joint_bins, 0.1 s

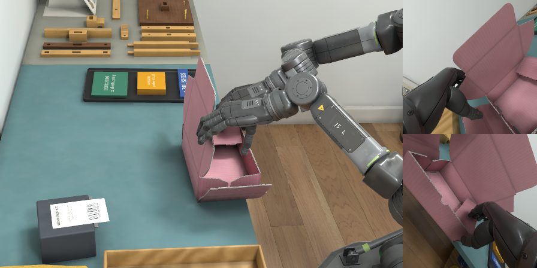R joints 68 25 -62 112 18 -93 43, 556 -74 852, 27 -23 -93, 94 28 20, 56, tips 15 17 125, 20 87 126, 3 91 125, -12 90 122, -27 91 108. L joints 83 41 -61 102 45 -70 44, 630 147 957, 30 -7 -95, -93 21 -31, 85, tips 15 4 125, 21 -97 126, 4 -97 125, -13 -97 122, -27 -98 106. Torso joints 192. Base. Camera 869 1265 1722, -14 -82 -55, -99 13 5

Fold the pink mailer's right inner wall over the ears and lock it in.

129 134 131 127 142 138 115 225 128 123 128 128 134 128 128 133 128 128 132 128 128 131 127 128 128 128 128 128 128 128 226 128 128 128 128 127 127 128 128 128 128 128 128 128 128 128 128 128 128 128
